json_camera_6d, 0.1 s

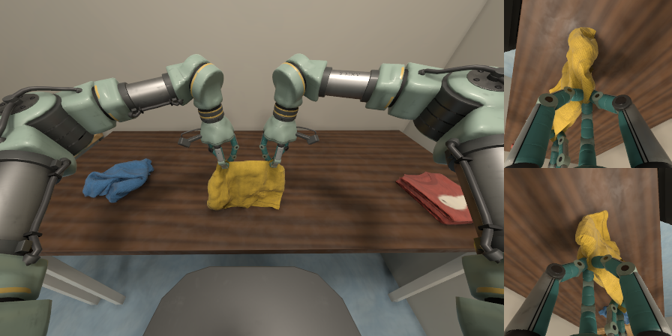R 65 -24 531, -11 72 68, -84 30 -45, 3, tips 0 -6 147, 11 8 146, -8 5 147. L -82 -21 527, 11 71 69, -88 -25 40, 4, tips 0 6 146, 11 -8 144, -9 -7 147. Base. Head 0 40. Camera 1293, 0 -76 -65
{"right": {"position": [0.065, -0.024, 0.531], "rotation": [0.531, 0.626, -0.572, -0.840, 0.299, -0.453], "gripper": 0.003, "thumb": [0.000, -0.006, 0.147], "index": [0.011, 0.008, 0.146], "middle": [-0.008, 0.005, 0.147]}, "left": {"position": [-0.082, -0.021, 0.527], "rotation": [-0.456, 0.655, -0.603, -0.883, -0.250, 0.397], "gripper": 0.004, "thumb": [0.000, 0.006, 0.146], "index": [0.011, -0.008, 0.144], "middle": [-0.009, -0.007, 0.147]}, "base": [0.000, 0.000, 0.000], "head": [0.000, 0.699]}

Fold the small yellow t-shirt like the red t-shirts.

{"right": {"position": [0.065, -0.017, 0.567], "rotation": [0.523, 0.618, -0.587, -0.845, 0.285, -0.453], "gripper": 0.044, "thumb": [0.000, 0.025, 0.123], "index": [-0.026, -0.016, 0.111], "middle": [0.030, -0.018, 0.109]}, "left": {"position": [-0.083, -0.014, 0.563], "rotation": [-0.462, 0.638, -0.616, -0.881, -0.252, 0.400], "gripper": 0.038, "thumb": [0.000, -0.023, 0.123], "index": [-0.022, 0.012, 0.115], "middle": [0.029, 0.016, 0.110]}, "base": [0.000, 0.000, 0.000], "head": [0.000, 0.699]}
